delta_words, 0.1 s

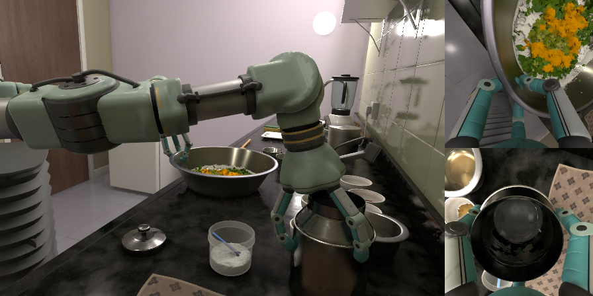R 171 235 415, 31 95 -2, -54 16 -83, 112, tips 0 -71 148, 55 34 147, -49 29 147. L -125 272 940, 34 93 -12, 88 -36 -31, 0, tips 0 9 145, 6 -5 142, -5 -4 142. Camera 341, 1 24 97, 100 -4 0

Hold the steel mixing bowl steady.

R left 1 up 10 tipaway 0 close 15t500530502i448475488m550477484 L right 0 tipaway 1 tipleft 1 open 28t500469477i478520479m520520481
